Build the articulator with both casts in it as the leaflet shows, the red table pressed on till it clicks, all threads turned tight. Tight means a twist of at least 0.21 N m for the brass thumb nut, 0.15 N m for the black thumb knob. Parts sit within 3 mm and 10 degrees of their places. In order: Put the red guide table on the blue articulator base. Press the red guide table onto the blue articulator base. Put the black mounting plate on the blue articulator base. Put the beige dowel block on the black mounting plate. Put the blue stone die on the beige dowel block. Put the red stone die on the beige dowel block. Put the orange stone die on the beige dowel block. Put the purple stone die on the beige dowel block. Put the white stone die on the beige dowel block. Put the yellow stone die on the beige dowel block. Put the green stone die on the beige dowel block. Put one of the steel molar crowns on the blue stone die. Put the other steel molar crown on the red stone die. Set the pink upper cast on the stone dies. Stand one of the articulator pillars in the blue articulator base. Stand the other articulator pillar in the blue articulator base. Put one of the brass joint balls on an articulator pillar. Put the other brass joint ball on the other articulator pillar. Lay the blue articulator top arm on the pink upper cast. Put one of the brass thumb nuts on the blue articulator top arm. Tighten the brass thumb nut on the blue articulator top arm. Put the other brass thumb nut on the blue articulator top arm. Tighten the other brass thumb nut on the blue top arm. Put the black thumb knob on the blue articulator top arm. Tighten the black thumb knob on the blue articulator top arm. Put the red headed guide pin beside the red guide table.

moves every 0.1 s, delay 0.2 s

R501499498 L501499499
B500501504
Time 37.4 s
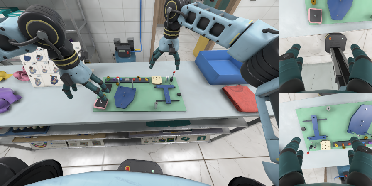C552 R532576356500600500400500509112t519434631i519566631m481566631r481434631e576532293 L452575309500600500600500492112t519566631i519434631m481434631r481566631e385533275 E504551

B501505513
R500500499 B503510525
B504515537
R496500500 L496501500 B505520549
B506524559
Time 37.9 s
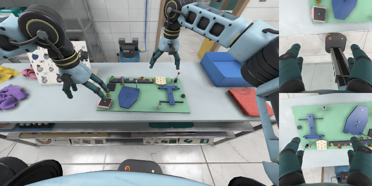C552 R532576356500600500400500509112t519434631i519566631m481566631r481434631e575533294 L451575309500600500600500491112t519566631i519434631m481434631r481566631e384533275 E504551

B507527566
B507529572
B507530575
B507530576
B506530575
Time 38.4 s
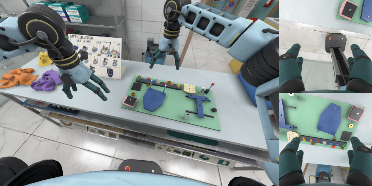C552 R532576356500600500400500509112t519434631i519566631m481566631r481434631e576532293 L452575309500600500600500491112t519566631i519434631m481434631r481566631e385533274 E504551

B506529572
B506527567
B506523559
B505519549
B504515538
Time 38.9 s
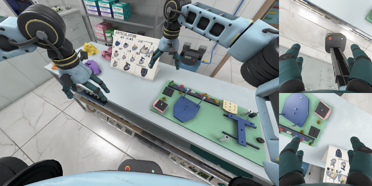C552 R533576356501600500400501509112t519434631i519566631m481566631r481434631e577532293 L452575309500600500600500491112t519566631i519434631m481434631r481566631e386533274 E504551

B503511526
B502505514
hold
hold
hold
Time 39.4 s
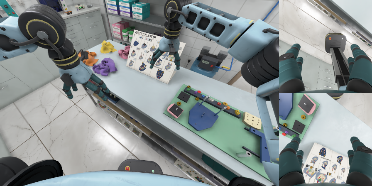C552 R533576356500600500400500509112t519434631i519566631m481566631r481434631e577532293 L452575309500600500600500491112t519566631i519434631m481434631r481566631e386533275 E504551

hold
hold
E497500
E479499
E448498
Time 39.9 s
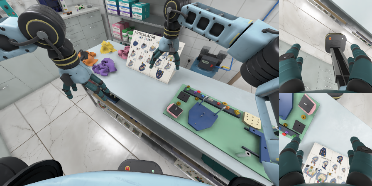C552 R532576356500600500400500508112t519434631i519566631m481566631r481434631e576532294 L452575309500600500600500492112t519566631i519434631m481434631r481566631e385533274 E504551

E415496
E392495
E387495
E403496
E435497
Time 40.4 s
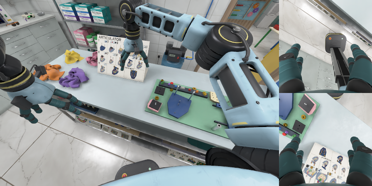C551 R478577358500600500406500467112t519434631i519566631m481566631r481434631e543533319 L424575282500600500594500533112t519566631i519434631m481434631r481566631e377533223 E480550

hold
hold
hold
hold
hold
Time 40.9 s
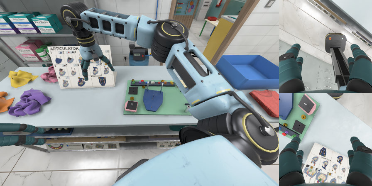C550 R450577350500600500416500446112t519434631i519566631m481566631r481434631e522533327 L414575264500600500584500554112t519566631i519434631m481434631r481566631e382534196 E467550

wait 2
R505500502
R513502509499501501500
R528506521498501501500e521511511
R547510534496502502500e537518516
R566514544496503503500e551524519
R584517550496505503500e564527516
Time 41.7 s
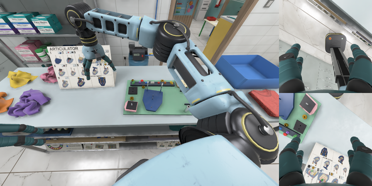C550 R455578354499600499415499447112t519434631i519566631m481566631r481434631e530536330 L414576264500600500584500554112t519566631i519434631m481434631r481566631e382534196 E467550

R598519550498506502500e572528510
R608519546500507500500e575528502
R611517538502508498500e576525492
R607514529503508497500e568520487
R594509519504507496500e558514483
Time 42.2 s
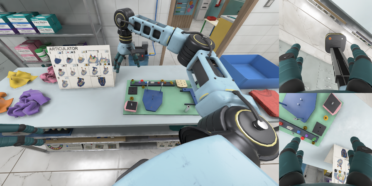C550 R493586374495600495411493454112t519434631i519566631m481566631r481434631e561547333 L414575264500600500584500554112t519566631i519434631m481434631r481566631e382534195 E467550

R574505511503506496500e542509485
R548502505502504496500
R524501501
hold
hold
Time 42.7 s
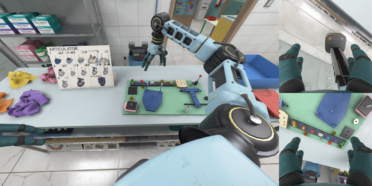C550 R526589381499600500408499462112t519434631i519566631m481566631r481434631e578552327 L414575264500600500584500554112t519566631i519434631m481434631r481566631e381534196 E467550

hold
hold
R501499499
hold
hold
hold
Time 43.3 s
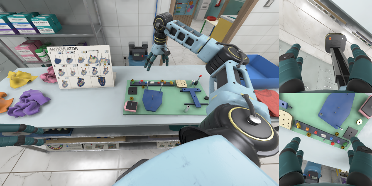C550 R528589381500600500407500462112t519434631i519566631m481566631r481434631e579552327 L414575264500600500584500554112t519566631i519434631m481434631r481566631e381534196 E467550

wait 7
R500498498t500512500i500488500m500488500r500512500
R500496499
R498495500501501500500t500511500i500489500m500489500r500511500
R497497502502502500500t500510499i500490499m500490499r500510499
R495502504502502501500t500511498i500489499m500490499r500511499
R495508506502503501500t500511494i500489496m500489496r500511496
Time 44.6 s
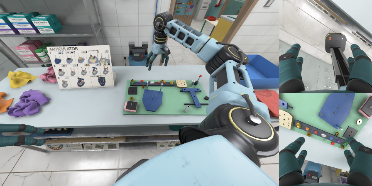C550 R528588382500600500407500463092t519446631i519554632m481554632r481446632e578551327 L414575264500600500584500554112t519566631i519434631m481434631r481566631e381533196 E467550

R493514507503503501500t500514486i500488489m500488489r500512489
R492517508503504501500t500516483i500483482m500483483r500517482
R491520509504504501500t500513486i500485484m500485484r500515484
R490521510504505502500t500510490i500489487m500488487r500511487
R490523511505505502500t500503496i500493492m500492491r500507492
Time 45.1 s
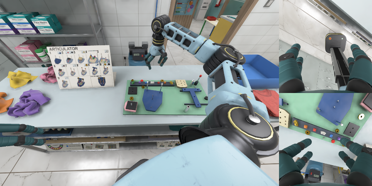C550 R525593385499600503406500467050t519468616i519534620m481535620r481466620e576553328 L414575264500600500584500554112t519566631i519434631m481434631r481566631e381533196 E467550

R489523511505505502500t500502498i500497497m500497497r500503497
R489523511505505501500t500501499i500497498m500498498r500503498
R489523511505506501500t500504498i500495499m500496499r500505499
R489523511505506501500t500501499i500499499m500499499r500501499
R489523510505505502500t500504498i500494497m500494497r500506497
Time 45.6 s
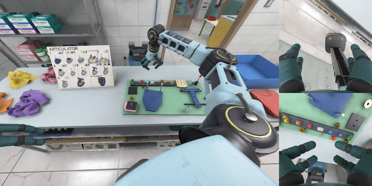C550 R520603391498599510403500475034t519475610i519525610m481525610r481475610e573556329 L414575264500600500584500554112t519566631i519434631m481434631r481566631e381533196 E467550

R490523511505505502500t500499501i500501500m500501500r500499500
R490524510505505501500
R490523511505505501500t500498501i500503501r500497501
R489524511505505501500
R489523511505505501500
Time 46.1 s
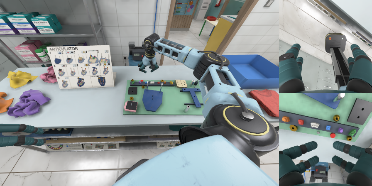C550 R516614396497599516402500483031t519476610i519523609m481523609r481477609e569560330 L414575264500600500584500554112t519566631i519434631m481434631r481566631e381534196 E467550

R489523511505505501500
R490522510505505501500
R490522510505505501500
R490521509505505500500
R492519509505505500500
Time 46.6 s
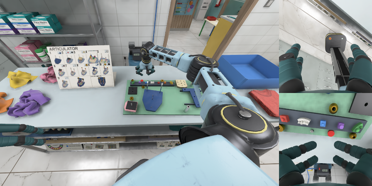C550 R511624401498597523401500490033t519476609i519524609m481524609r481476609e563564332 L414575264500600500584500554112t519566631i519434631m481434631r481566631e382533196 E467550

R493517507504504500500
R494515506504503500500
R496512504
R497510502
R499508500501501501500
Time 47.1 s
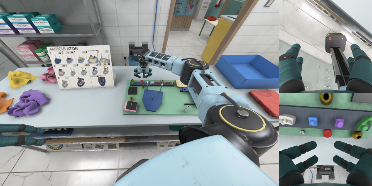C550 R508632405499596528400500496033t519476609i519524609m481524609r481476609e557567332 L414575264500600500584500554112t519566631i519434631m481434631r481566631e382533196 E467550

R500506499
R500503499
R500501499
hold
hold
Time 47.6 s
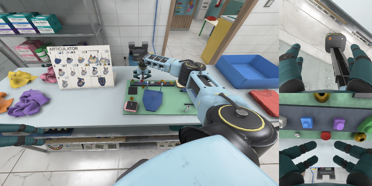C550 R507636406499596529400500497033t519476609i519524609m481524609r481476609e556568332 L414575264500600500584500554112t519566631i519434631m481434631r481566631e382533196 E467550

hold
hold
hold
R501498498
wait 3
R500505498
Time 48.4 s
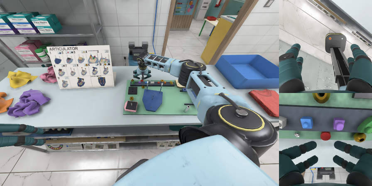C550 R507635406499596529400500497033t519476609i519524609m481524609r481476609e556568332 L414575264500600500584500554112t519566631i519434631m481434631r481566631e382533196 E467550

R500512498
R500516498
R500516499
R501511499
hold
hold
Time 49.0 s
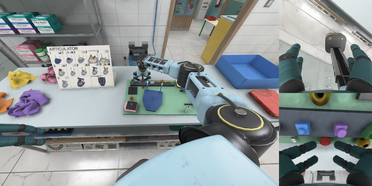C550 R507641406499596529400500497033t519476609i519524609m481524609r481476609e555571331 L414575264500600500584500554112t519566631i519434631m481434631r481566631e382533196 E467550

hold
R500500499t500512500i500488500m500488500r500512500
hold
Rt500507500i500493500m500493500r500507500
Rt500499499i500499499m500500499r500500499
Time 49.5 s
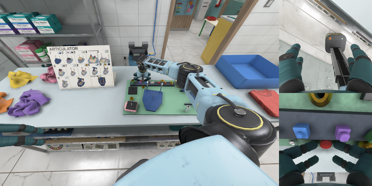C550 R507641406499596529400500497019t519483610i519518610m481517610r481483610e555571332 L414575264500600500584500554112t519566631i519434631m481434631r481566631e382534196 E467550

hold
Ri500499498m500502499
hold
hold
R501492499
R501484499
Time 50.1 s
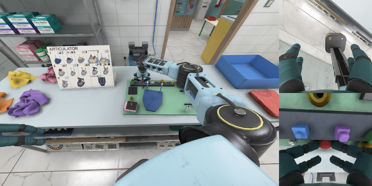C550 R507642406499596529400500497021t519481609i519518609m481517609r481483609e555571332 L414575264500600500584500554112t519566631i519434631m481434631r481566631e382533196 E467550

R500475499t500502500m500499500r500501500
R501470499
R500467498
R500466499t500501499i500498499
R501466499
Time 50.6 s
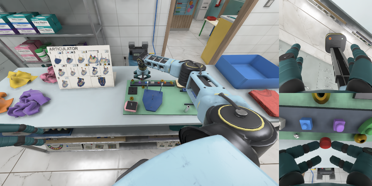C550 R507633406499596529400500497021t519482609i519519609m481516609r481483609e557567332 L414575264500600500584500554112t519566631i519434631m481434631r481566631e382533196 E467550

R500466499
R501465498
R501464494500499499500
R503463485500496499500e514485499
R504465472500493500500e524484497
